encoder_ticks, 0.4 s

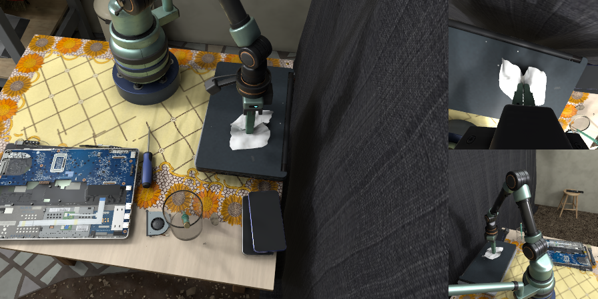R joints -16 18 126 36 -39, 324 93 68, -1 0 -100, 82 -57 0, 2. Camera 721 -254 802, -44 30 -85, 59 81 -2
1866,2257,3484,2455,1602,2

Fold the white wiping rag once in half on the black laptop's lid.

1866,2242,3484,2473,1602,0
